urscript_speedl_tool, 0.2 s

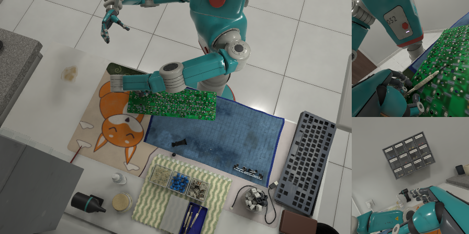R -194 764 547, 60 12 -79, -78 -16 -61, 63, tips 10 -8 81, 14 69 82, 3 70 83, -8 70 80, -19 69 68. L -99 991 443, 37 90 -24, -54 0 -84, 9, tips 11 -17 72, 11 -45 73, 4 -29 49, -6 -27 44, -14 -26 39. Camera 1749, 0 95 32, 100 0 0

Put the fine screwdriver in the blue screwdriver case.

speedl(in_tool([0.000, 0.000, 0.000, 0.00, 0.00, 0.00]), a=5) # right
rq_move(0) # right
set_thumb([0.000, 0.000, 0.000]) # right
set_index([0.000, 0.000, 0.000]) # right
set_middle([0.000, 0.000, 0.000]) # right
set_ring([0.000, 0.000, 0.000]) # right
set_little([0.000, 0.000, 0.000]) # right
speedl(in_tool([-0.007, 0.002, 0.017, 0.00, 0.00, 0.00]), a=5) # left
rq_move(218) # left
set_thumb([0.000, 0.000, 0.000]) # left
set_index([0.000, 0.000, 0.000]) # left
set_middle([0.000, 0.000, 0.000]) # left
set_ring([0.000, 0.000, 0.000]) # left
set_little([0.000, 0.000, 0.000]) # left
